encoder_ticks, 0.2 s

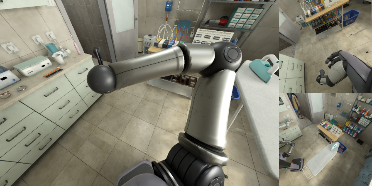R joints 141 40 69 125 86 84 20, 473 -58 1104, 79 39 -48, 6 -82 -57, 14, tips 14 21 91, 14 58 92, 5 37 62, -8 34 55. Torso joints 713. Base. Head -28 48. Camera 120 -37 1384, 59 -31 -74, -47 -88 0
3656,2498,2831,3471,3021,3005,2277,14,14,21,91,14,58,92,5,37,62,-8,34,55,713,0,0,2048,1730,2593

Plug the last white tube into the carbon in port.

3656,2500,2830,3470,3020,3004,2276,14,14,21,91,14,57,91,5,37,62,-8,34,55,713,47,-16,2020,1731,2593
